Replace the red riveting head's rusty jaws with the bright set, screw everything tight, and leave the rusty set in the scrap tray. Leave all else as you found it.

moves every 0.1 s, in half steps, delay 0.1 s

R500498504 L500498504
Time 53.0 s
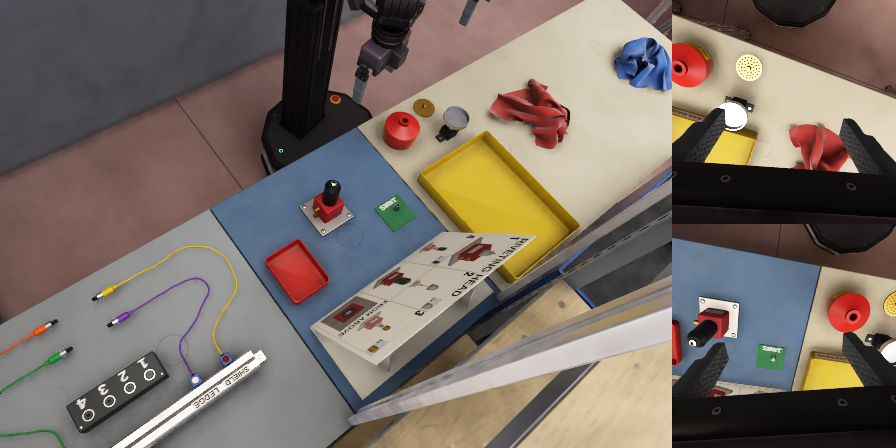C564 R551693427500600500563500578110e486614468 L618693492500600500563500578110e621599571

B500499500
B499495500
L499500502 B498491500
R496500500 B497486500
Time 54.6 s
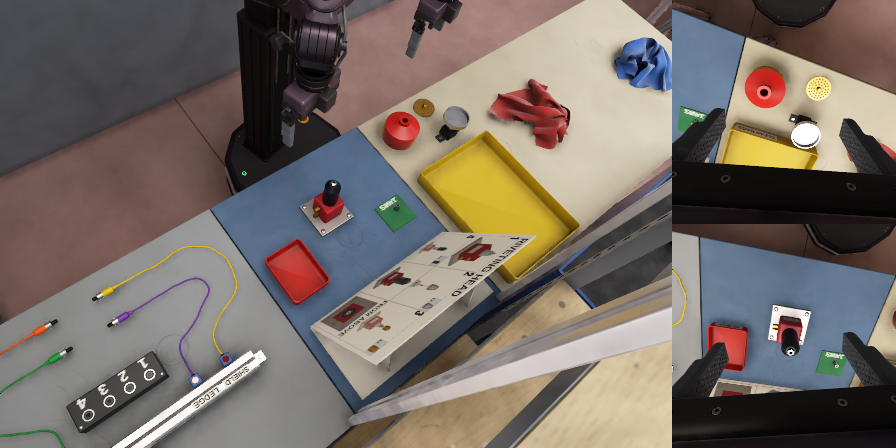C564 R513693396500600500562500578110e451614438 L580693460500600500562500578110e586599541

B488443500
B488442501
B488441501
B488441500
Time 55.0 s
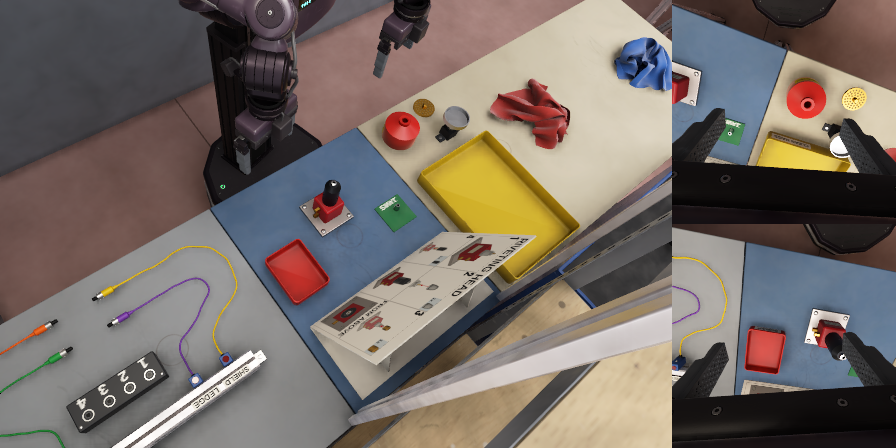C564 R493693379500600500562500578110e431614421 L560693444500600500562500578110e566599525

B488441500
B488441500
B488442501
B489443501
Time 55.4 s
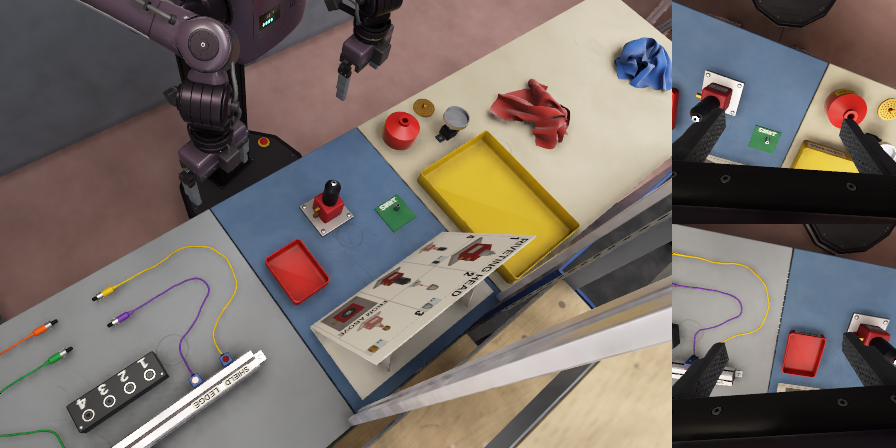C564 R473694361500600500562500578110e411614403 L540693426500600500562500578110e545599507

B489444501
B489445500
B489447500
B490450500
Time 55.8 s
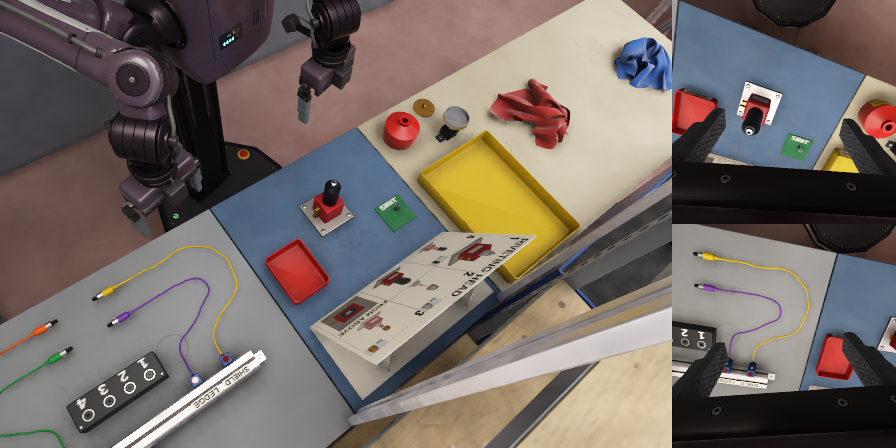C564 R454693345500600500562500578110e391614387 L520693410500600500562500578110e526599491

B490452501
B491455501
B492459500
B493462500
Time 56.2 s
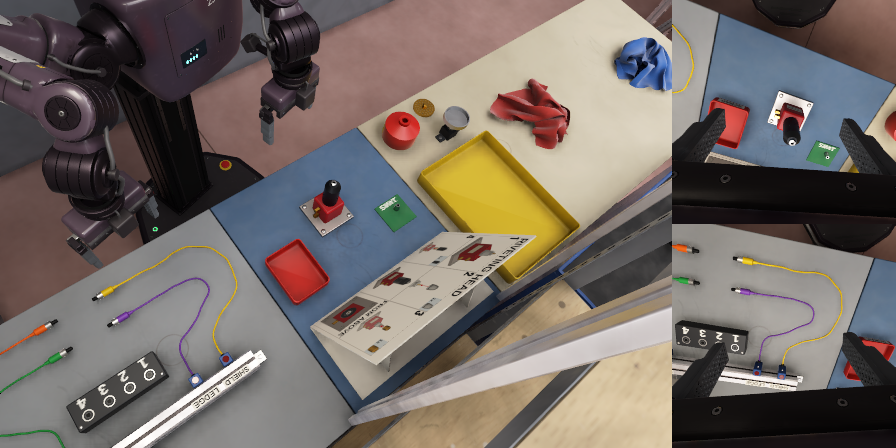C564 R437693331500600500562500579110e375614373 L504693396500600500562500579110e509599477

B493465500
B494469500
B495474500
B495478501
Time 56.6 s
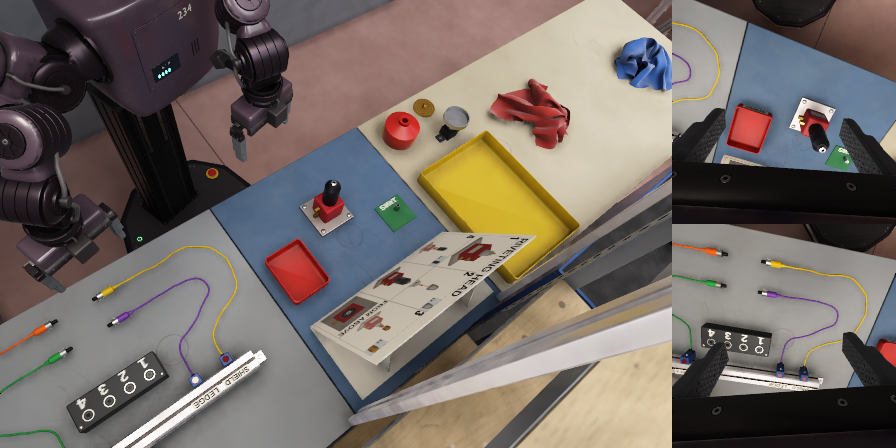C564 R426694321500600500562500579110e363614362 L492693386500600500562500579110e497599467

B496482501
B497487500
B498492500
B499496500
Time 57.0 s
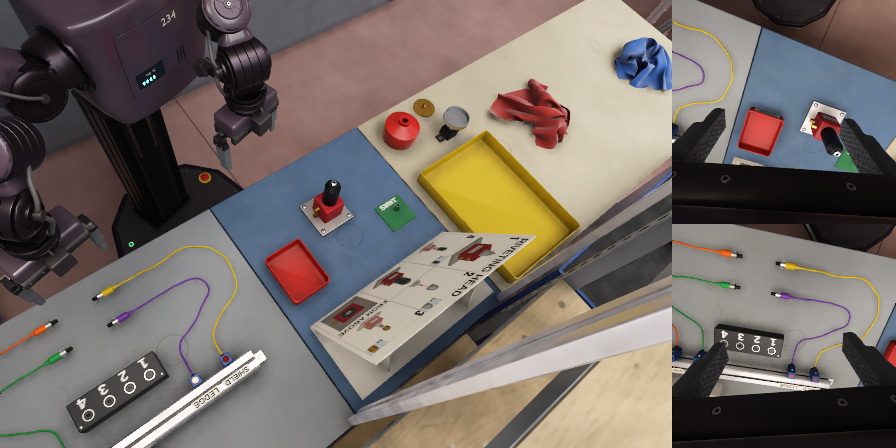C564 R420694317500600500562500579110e356614357 L487693382500600500562500579110e490599461

hold
hold
hold
hold
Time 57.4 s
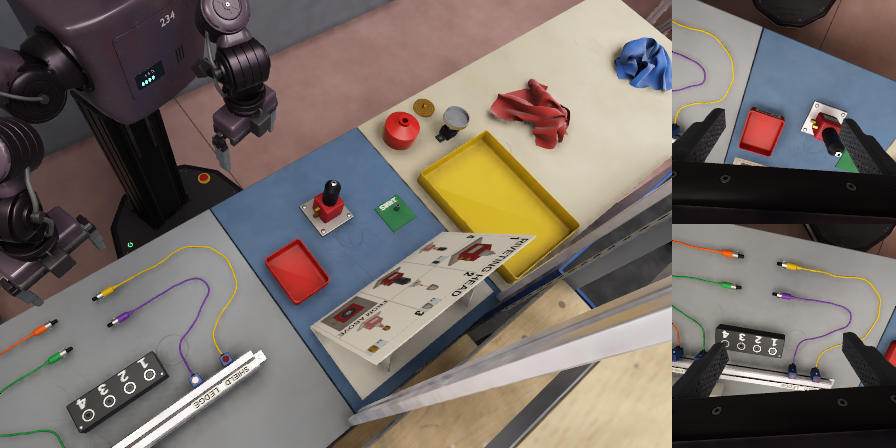C564 R420693316500600500562500579110e356614356 L487693382500600500562500579110e489599461

L516506505500478500460
L538514506500452500460
L565524508500440500460
L587532509498434499500e553528489
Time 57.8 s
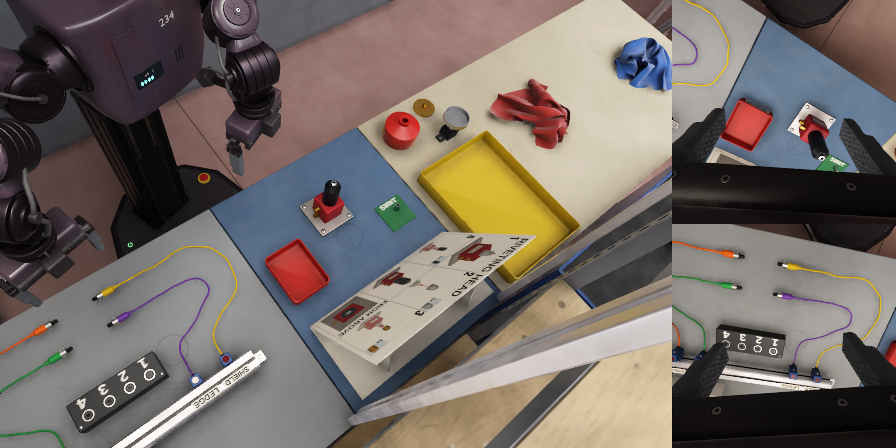C564 R420694316500600500562500579110e355614356 L492695382500600500541500591110e492601460

L596542510498432499500e566538490
L598550511500432500463
L593556510500432500500e562546485
L587560509499432497500e574562488
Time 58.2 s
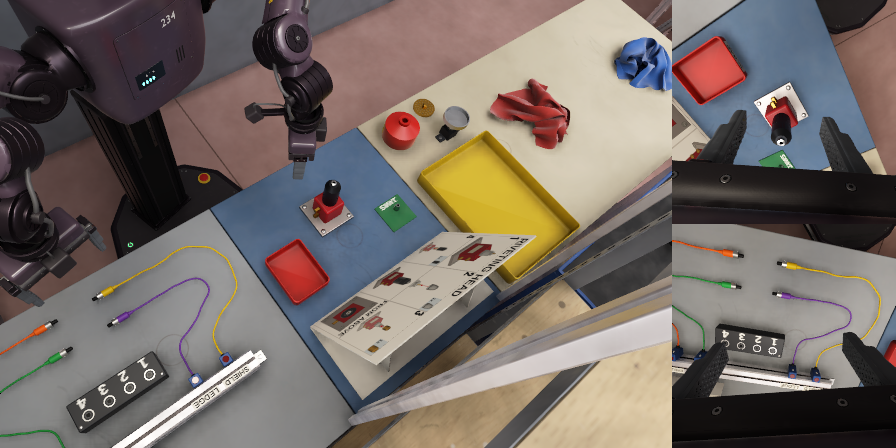C564 R420693316500600500562500579110e355614356 L514706384499600500490500599070e505608458

L580566510499432497500e574572488
L568566510500432500500e566576490
L547552507500440500500e546560492
L529536505499452497500
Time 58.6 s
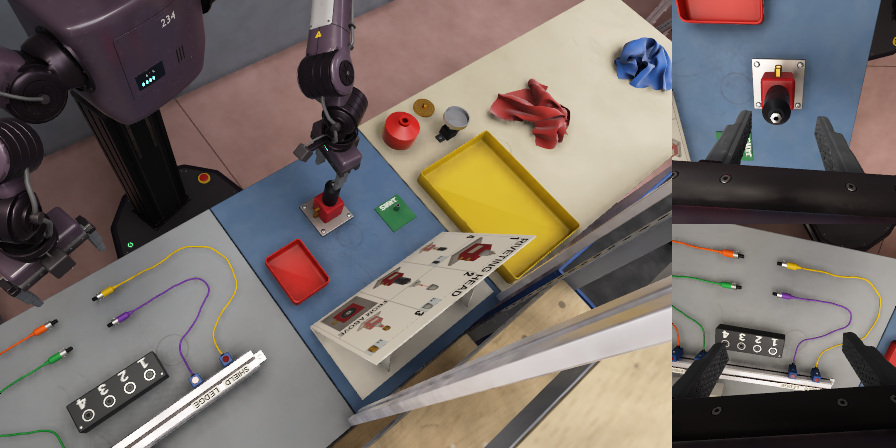C564 R420694316500600500562500579110e355614356 L531720385499600501441499581060e521623457

L512516503499472497500
hold
hold
hold
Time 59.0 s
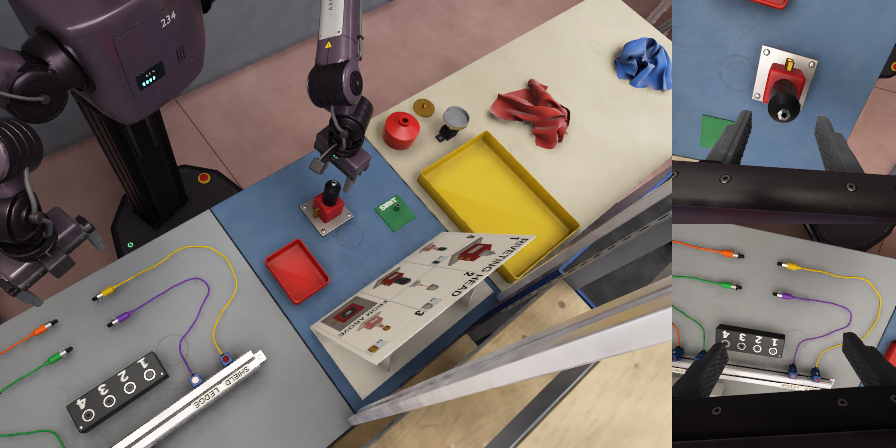C564 R420693316500600500562500579110e355614356 L533724385500600500428500569060e524628456

hold
hold
L500498504
L499498506
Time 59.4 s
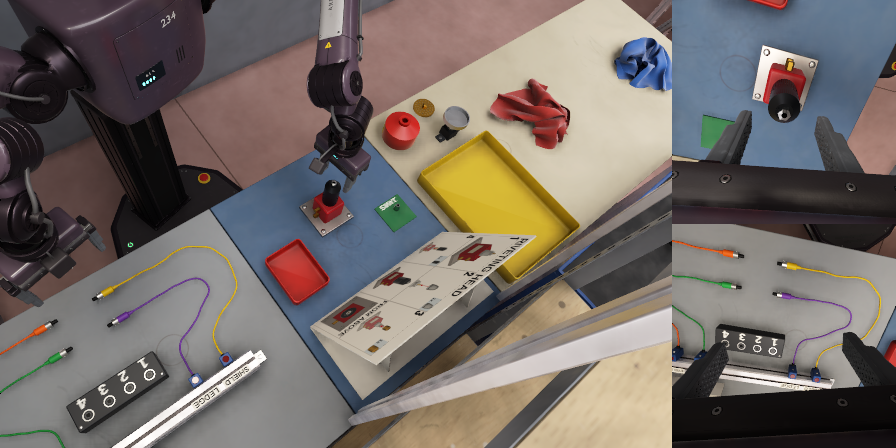C564 R420693316500600500562500579110e355614356 L533724385500600500428500570060e524628456

hold
hold
hold
L499510502500530500491
L499524502500560500500e508514491
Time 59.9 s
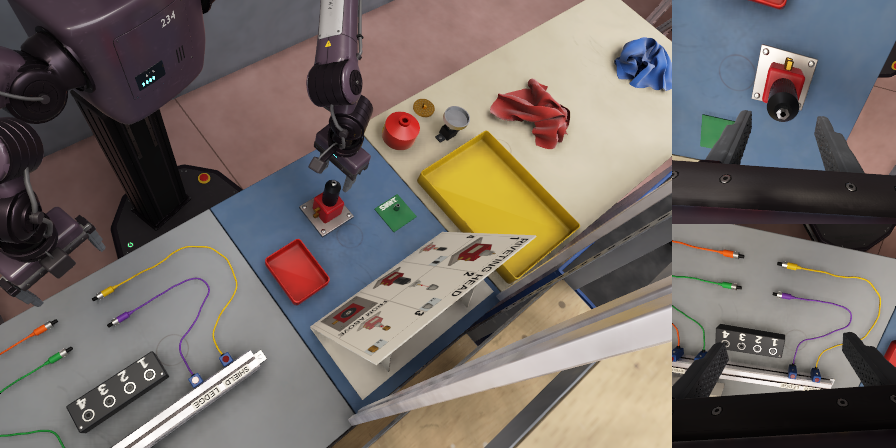C564 R420693316500600500562500579110e355614356 L533724386500600500428500570060e524627457

L499540502500578500500e510522487
L499554502500586500500e502516480
L499558502500590500500
L499554502499588502500
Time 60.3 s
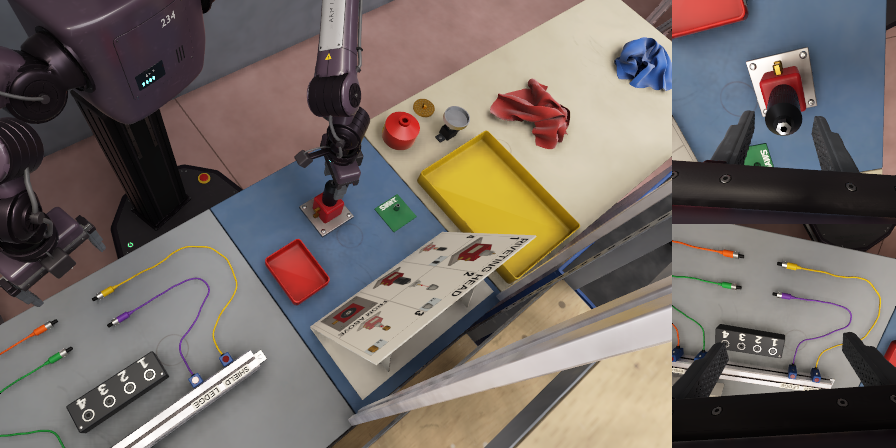C564 R420694316500600500562500579110e355614356 L533732385500600501476499597051e525630454

L498540503497578501500
L498526503498564499500e465472468
L500512504500538500500e457464466
L501500503500514500500
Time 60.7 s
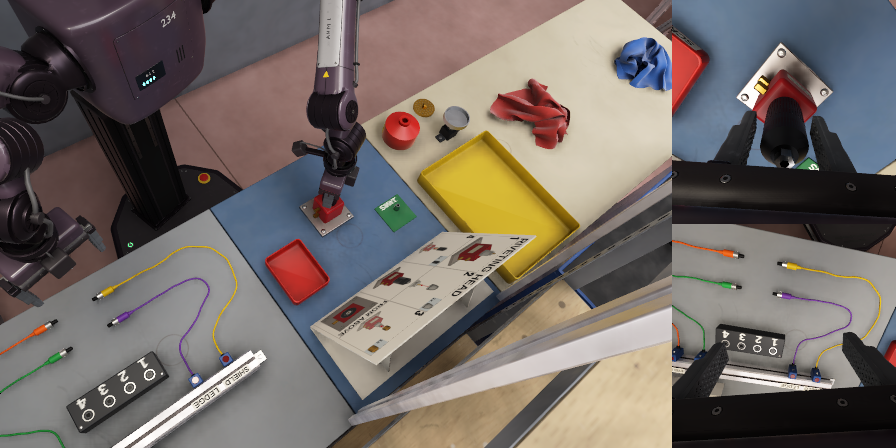C564 R420693316500600500562500579110e355614356 L533742385500600500535500594051e522629448

hold
hold
hold
hold
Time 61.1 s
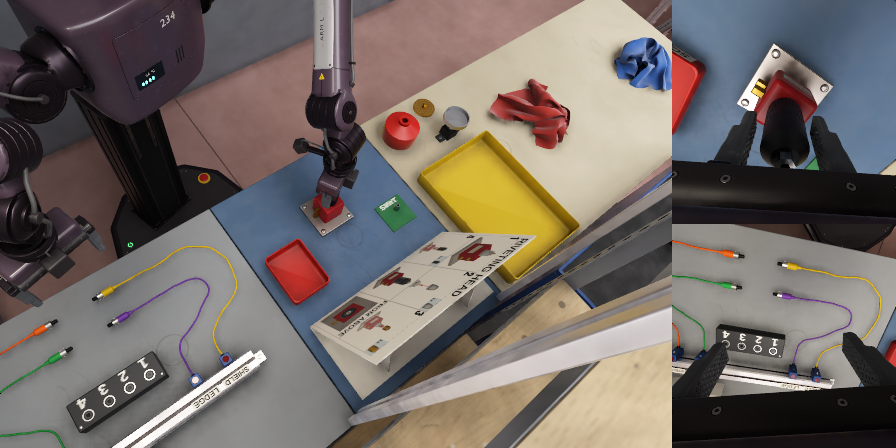C564 R420693316500600500562500579110e355614356 L533742385500600500541500591051e519626447

L498498503500500500460
L498498503500500500460
L499498502500500500460
hold
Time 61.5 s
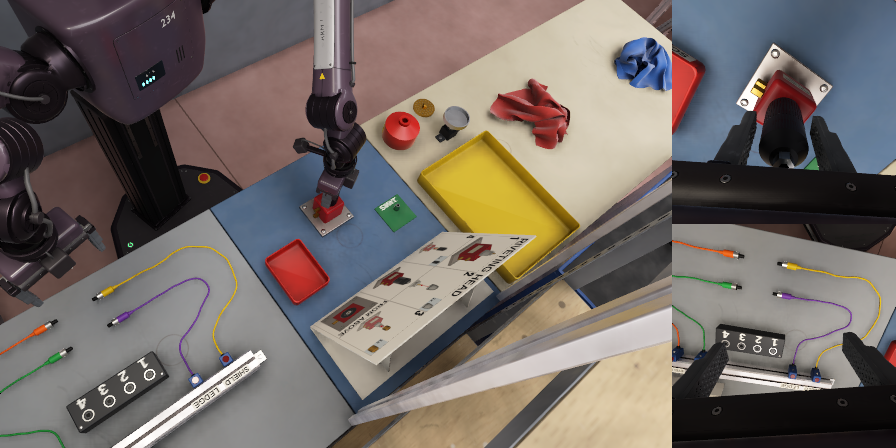C564 R420693316500600500562500579110e355614356 L533742385500600500541500591051e519626447

L500500504500500500460
L500500504500500500490
L500500504500486500490
L500500504500458500490
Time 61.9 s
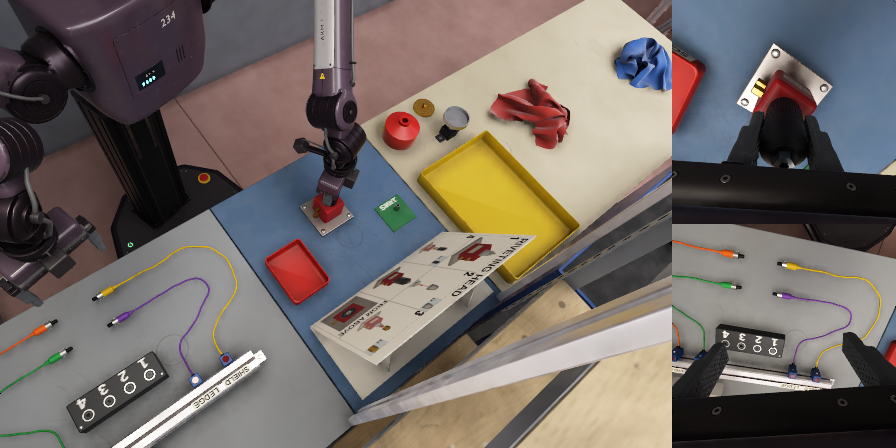C564 R420693316500600500562500579110e355614356 L533742385500600500541500591037e519626447

L499500502500426500500e523526509
L499500502500400500500e545552522
L499500502500386500500e556572528
L500500504500382500500
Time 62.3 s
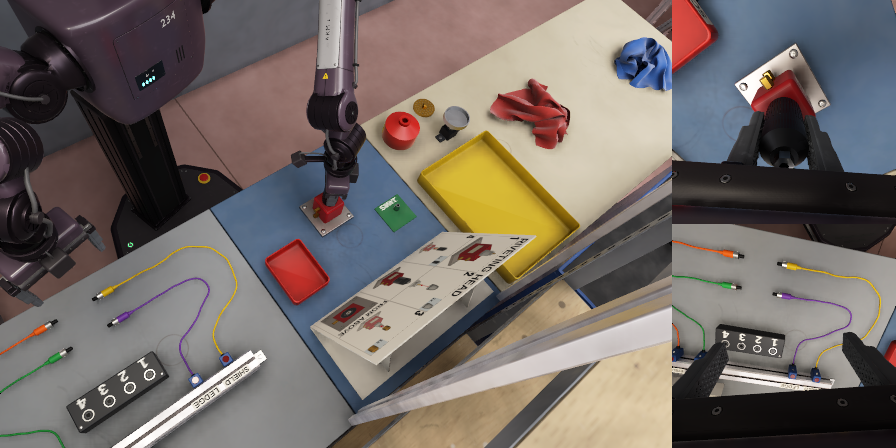C564 R420693316500600500562500579110e355614356 L533742385500600500491500600037e525632450

L500500504500384500500
L500500504500384500500
L500500504500382500500
L500500504500382500500e509526501
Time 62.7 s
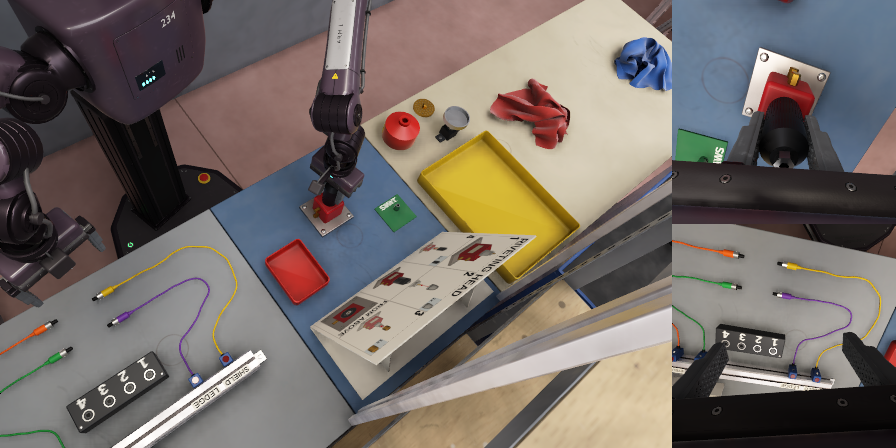C564 R420694316500600500562500579110e355614356 L533742385500600500417500555037e531642454

L500500504500384500500
L498500503500384500500
L498500503500382500500e505518499
L498500503500382500500e500504496
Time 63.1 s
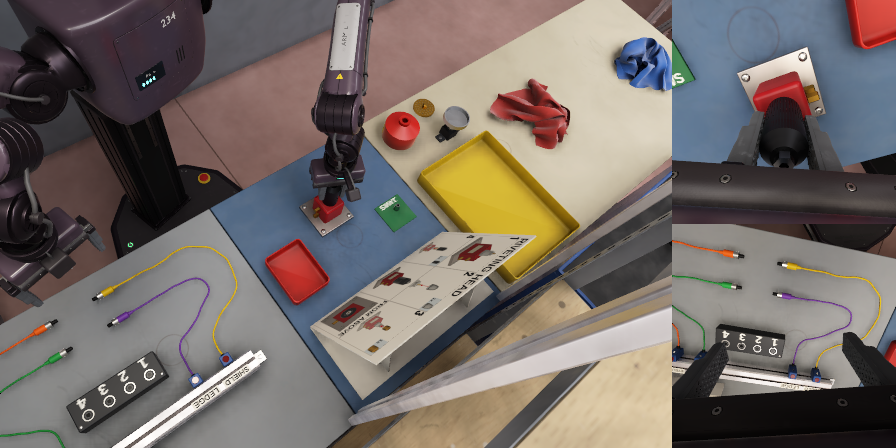C564 R420694316500600500562500579110e355614356 L533742385500600500405500469037e534648456

L498500503500384500500e500506496
L498500503500384500500e499502495
L498500503500384500500e500506496
L498500503500384500500e500504496
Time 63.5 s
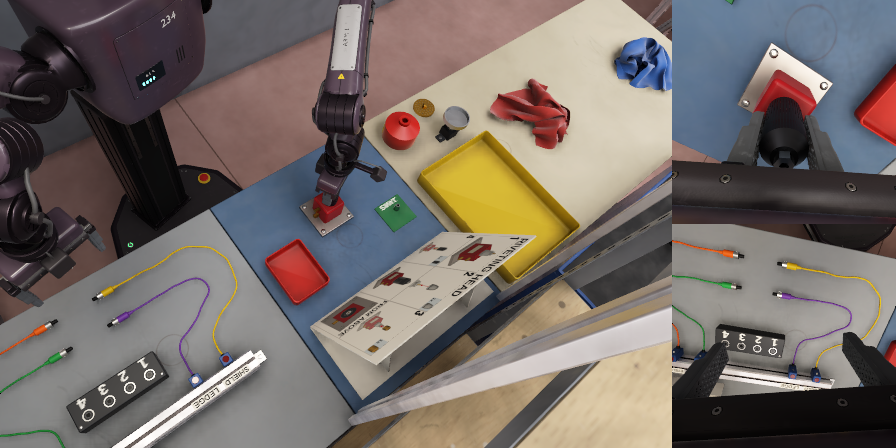C564 R420694316500600500562500579110e355614356 L533742385500600500466500406037e534649456

L498500503500382500500e497496494
L498500503500382500500e499502495
L498500503500384500500e499502495
L498500503500384500500e500506496
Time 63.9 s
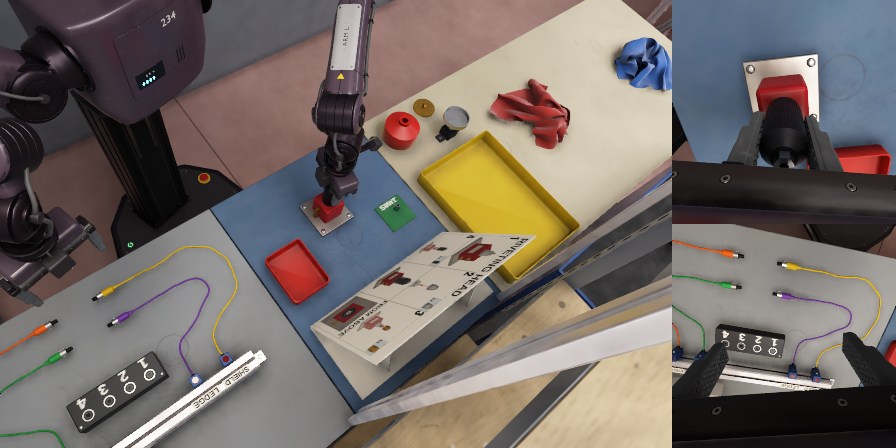C564 R420694316500600500562500579110e355614356 L533742385500600500552500415037e534649456

L498500503500384500500e499502495
L498500503500384500500e497496494
L498500503500382500500e499500495
L498500503500382500500e499502495
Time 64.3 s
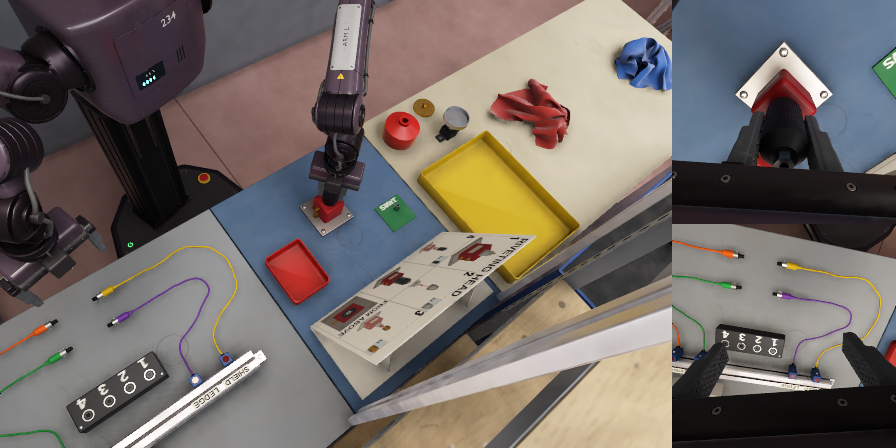C564 R420693316500600500562500579110e355614356 L533742385500600500599500487037e534648456

L498502503500384500500e499502497
L498502503500384500500
L498502503500392500500
L498502503500414500500
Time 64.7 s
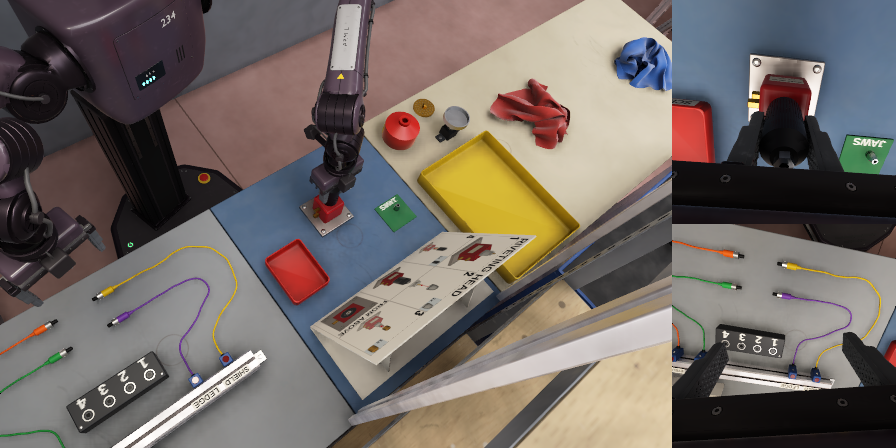C564 R420693316500600500562500579110e355614356 L533742385500600500572500570037e534650456

L498502503500440500500e511548502
L500502504500468500500
hold
hold
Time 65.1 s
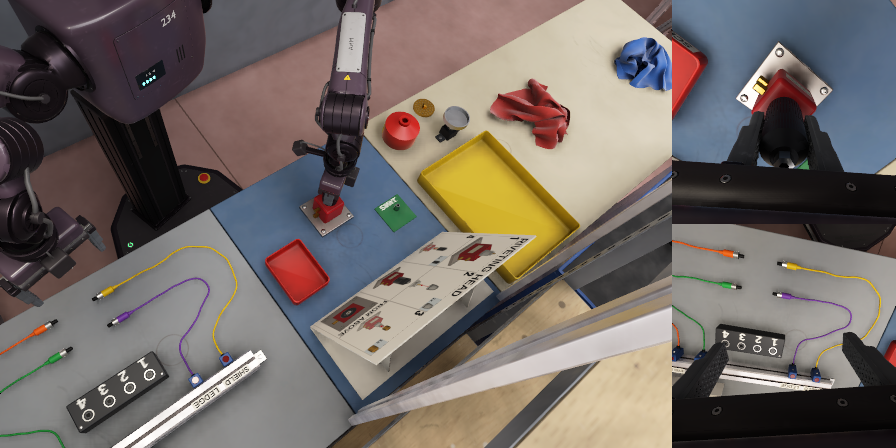C564 R420693316500600500562500579110e355614356 L533742385500600500531500595037e536657457

hold
L500502504500502500511
hold
hold
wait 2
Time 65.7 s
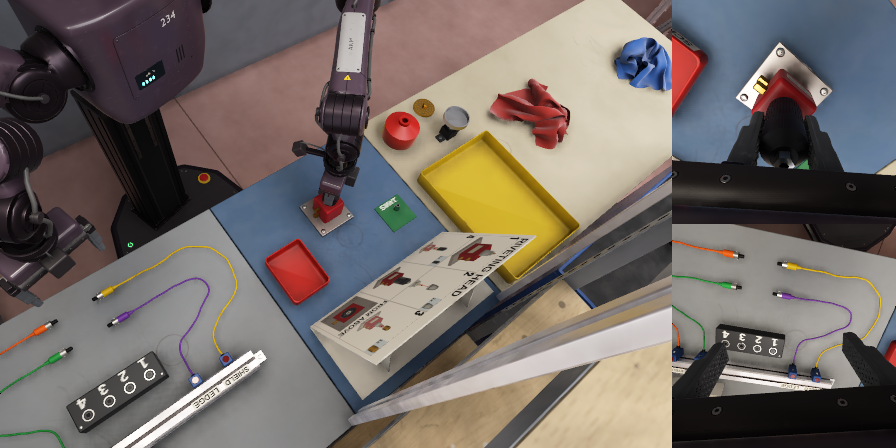C564 R420694316500600500562500579110e355614356 L533742385500600500531500595037e536657457

hold
L499498502500510500500
L499498502500536500500e492472493
L499498502500566500500e487452490
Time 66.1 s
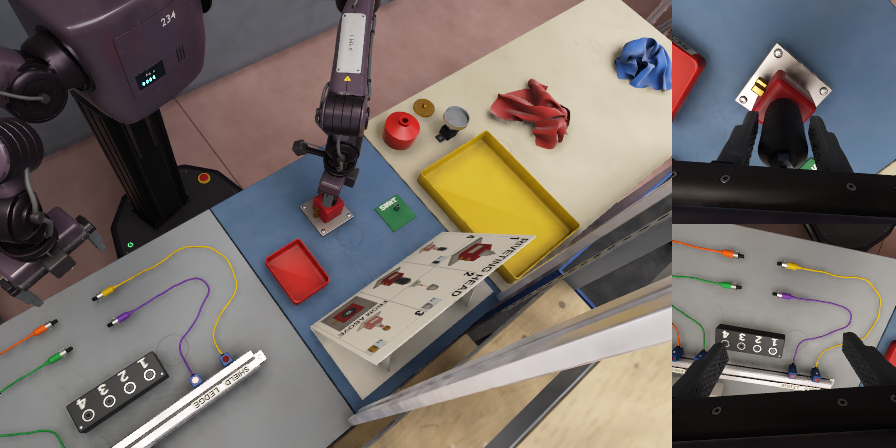C564 R420693316500600500562500579110e355614356 L533742385500600501538500593048e536657457

L499496502500592500500
L501498503500610500500e491474495
L500500504499616502500
L500498504499616502500
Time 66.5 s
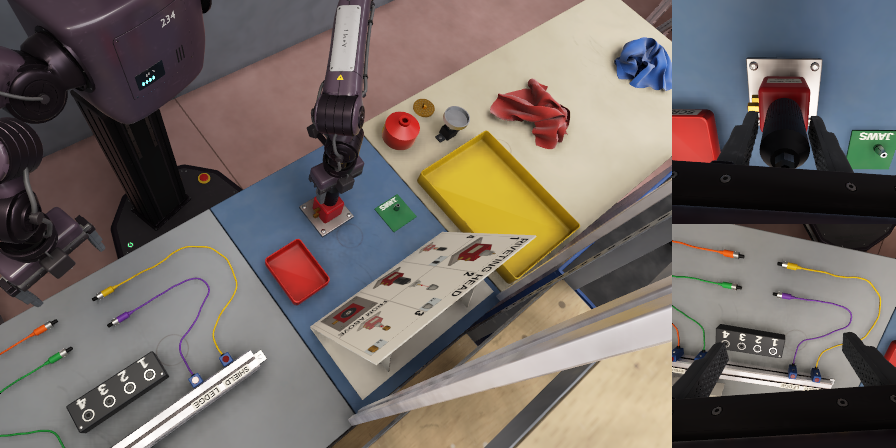C564 R420694316500600500562500579110e355614356 L533742385500600501590500543048e534649455

L501498503498616499500
L499498502498616499500
L498498503500616500500e485472486
L499498502500618500500
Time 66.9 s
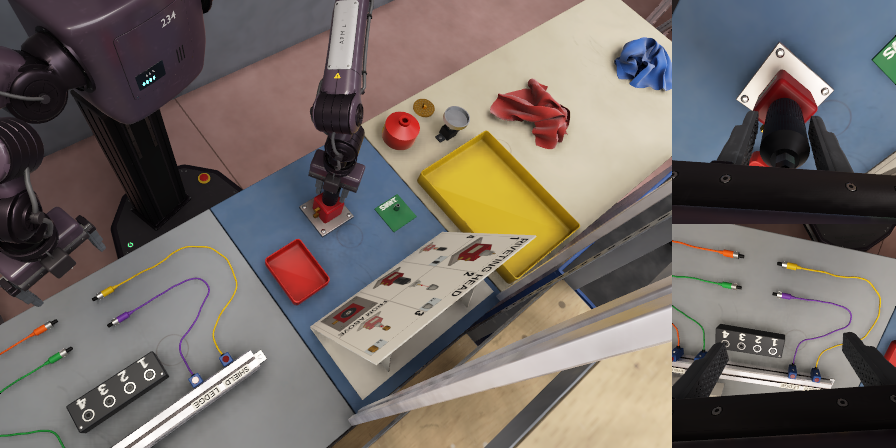C564 R420693316500600500562500579110e355614356 L533742385500600500590500457048e533644455

L501498503500618500500
L500500504500616500500
L500500504500616500500e492490493
L501498503500616500500e501504498
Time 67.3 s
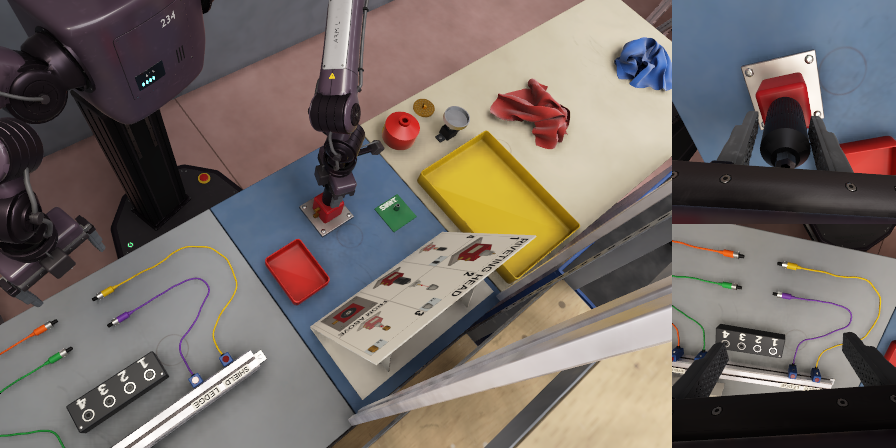C564 R420693316500600500562500579110e355614356 L533742385500600501522501402048e529638453

L499498502500616500500
L499500502499616502500e501502498
L499498502499616502500e504508500
L501500503498616499500e501504498
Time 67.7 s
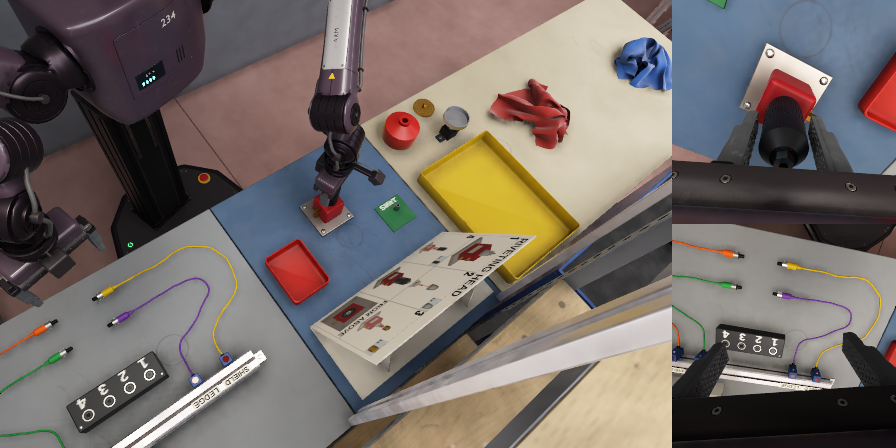C564 R420693316500600500562500579110e355614356 L533742385500600501438500422048e529638452

L501498503498618499500e499500497
L498498503500618500500e498498496
L498498503500616500500e499502495
L499500502500616500500e500504496
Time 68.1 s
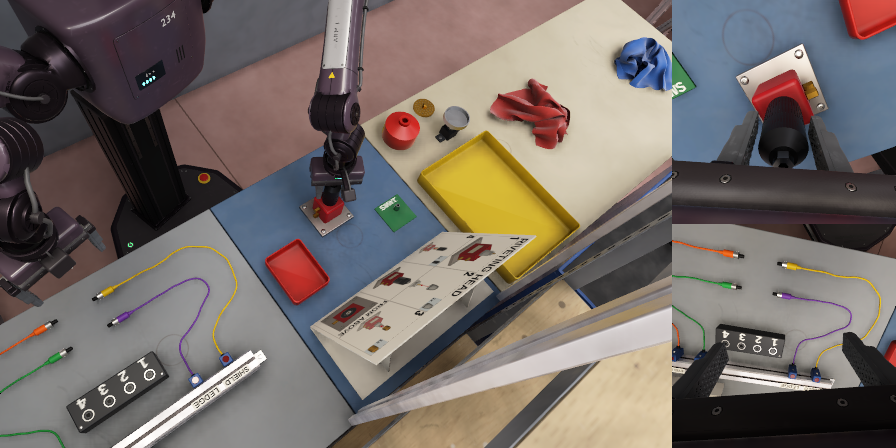C564 R420694316500600500562500579110e355614356 L533742385500600500400500501048e529638453

L501500503500616500500e500504496
L500500504500618500500e499502497
L500498504499616502500e501504498
L499498502499616502500e499500495
